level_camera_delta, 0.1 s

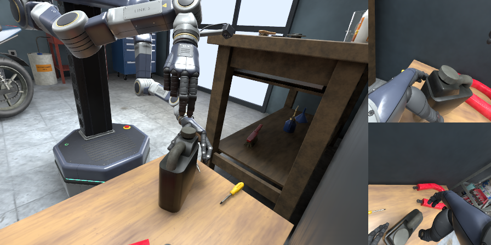R 18 152 415, 0 100 0, -2 0 -100, 68, tips 15 5 124, 24 88 125, 6 88 125, -10 40 66, -22 39 60. L 40 336 479, -32 50 -81, -93 0 37, 96, tips 15 12 123, 21 -105 125, 4 -107 125, -13 -107 121, -28 -105 102. Camera 453, 4 43 90, 100 -8 0

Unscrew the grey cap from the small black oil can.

R500500500500500500501t500500500i500500500m500500500r500500500l500499499 L500500500500500500489t500486502i500510501m500509500r500510500l500507504
